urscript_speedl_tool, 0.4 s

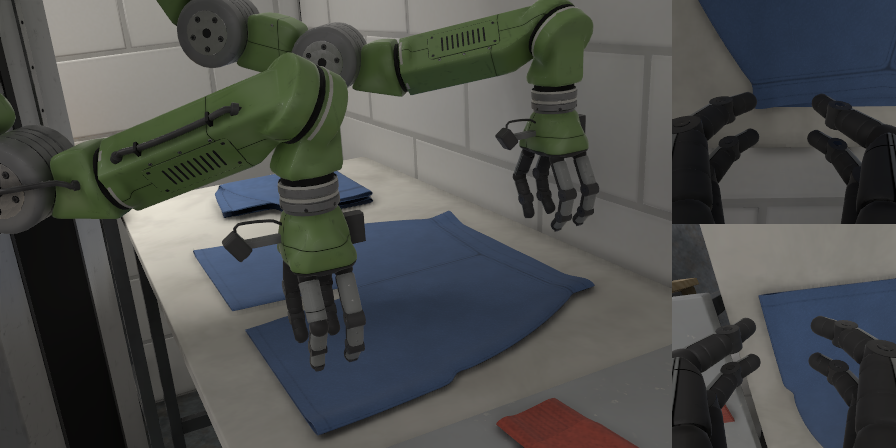R -45 355 648, 0 100 0, -31 0 95, 46, tips 18 -31 146, 18 31 147, -18 31 147, -18 -31 147. L 281 338 935, 1 100 1, -36 -1 93, 46, tips 18 31 147, 18 -31 146, -18 -31 146, -18 31 146. Base. Camera 452, -3 33 94, 100 9 0

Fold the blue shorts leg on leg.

speedl(in_tool([0.006, -0.016, 0.027, 0.00, 0.00, -0.14]), a=5) # right
rq_move(161) # right
set_thumb([0.000, 0.000, 0.000]) # right
set_index([0.000, 0.000, 0.000]) # right
set_middle([0.000, 0.000, 0.000]) # right
set_ring([0.000, 0.000, 0.000]) # right
speedl(in_tool([-0.005, -0.046, 0.052, 0.00, 0.01, -0.05]), a=5) # left
rq_move(161) # left
set_thumb([0.000, 0.000, 0.000]) # left
set_index([0.000, 0.000, 0.000]) # left
set_middle([0.000, 0.000, 0.000]) # left
set_ring([0.000, 0.000, 0.000]) # left
set_base([0.000, 0.000, 0.000])
